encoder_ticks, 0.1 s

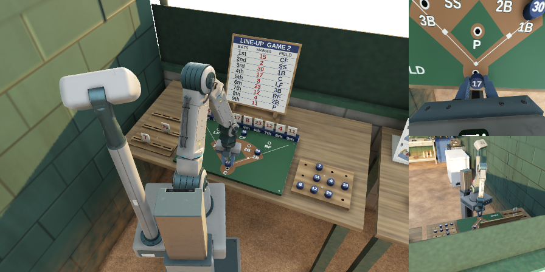R joints 10 23 -20 141 17 21 -32, 322 -146 866, -7 1 -100, -23 -97 1, 30. Torso joints 526. Base. Camera -600 -130 1990, 70 7 -71, 4 -100 -5
2163,2314,1822,3656,2247,2289,1688,30,526,0,0,2048

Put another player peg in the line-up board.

2183,2334,1845,3658,2266,2265,1672,0,526,0,0,2048
